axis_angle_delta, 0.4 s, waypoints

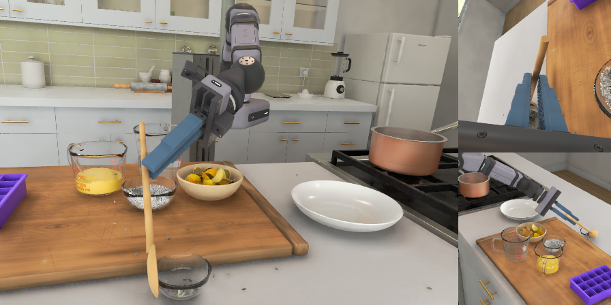R 301 -706 134, -12 -87 -48, -42 48 -77, 10. Camera 630 -1089 303, -44 85 -27, 88 48 6

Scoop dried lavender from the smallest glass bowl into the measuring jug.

position: 1.8 1.8 0.0; rotation: 0.40 -0.57 0.72 0.1; gripper: 0.0
